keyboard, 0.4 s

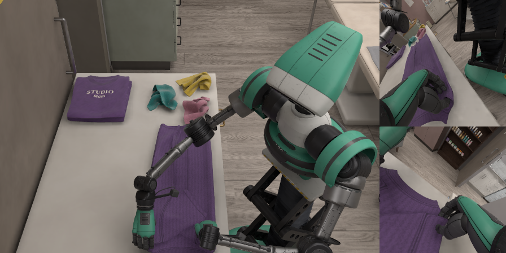R -131 1321 854, -1 100 0, 0 1 -100, 17, tips 15 30 125, 21 62 126, 4 61 126, -13 61 122, -28 64 109. L 84 1321 850, 0 100 0, 1 0 -100, 18, tips 15 -29 125, 21 -62 125, 4 -62 125, -13 -61 122, -28 -67 110. Base. Camera 2139, 1 67 74, 100 -1 0

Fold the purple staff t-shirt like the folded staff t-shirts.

R> w6 x17 thumb 0 8 -1 index 0 -7 0 middle 0 -7 -1 ring 0 -7 0 little -1 -6 0 L> f1 w6 x14 thumb 0 -5 0 index 0 6 0 middle 0 6 0 ring 0 7 0 little 0 8 0
